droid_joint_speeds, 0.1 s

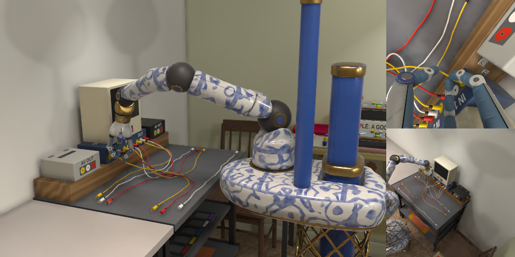R joints -33 62 -57 77 60 57 -32, 680 18 105, 24 0 -97, 97 1 24, 17, tips 0 -35 147, 8 0 144, -7 1 144. Torso joints 543. Base. Camera -210 1329 608, 38 -89 -25, -92 -39 -2

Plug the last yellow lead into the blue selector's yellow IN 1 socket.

[-0.11, -0.24, 0.21, 0.55, 0.46, -0.81, -0.57, 0.98, 0.000, 0.000, 0.000, 0.000, 0.000, 0.000, 0.000, 0.000, 0.000, 0.000, 0.000, 0.000, 0.00]
